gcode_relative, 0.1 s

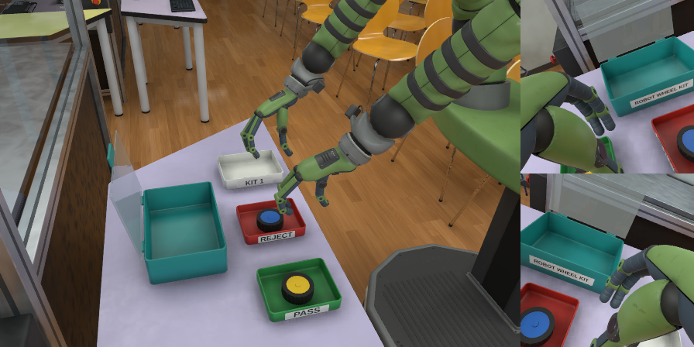R 640 -133 154, 7 21 -98, 100 -6 5, 69, tips 15 -1 145, 23 82 144, 6 82 144. L 631 100 167, 6 -21 -98, -100 -6 -5, 65, tips 15 -1 145, 23 -80 144, 6 -81 143. Camera 892 745 717, -20 -80 -57, -97 24 0

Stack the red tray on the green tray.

T1 G91 G1 X3.5 Y2.4 Z-13.6 A0.8 B-0.2 C-0.2 S70.1
T2 G91 G1 X5.4 Y-10.8 Z-15.5 A-0.7 B-0.2 C0.2 S69.4
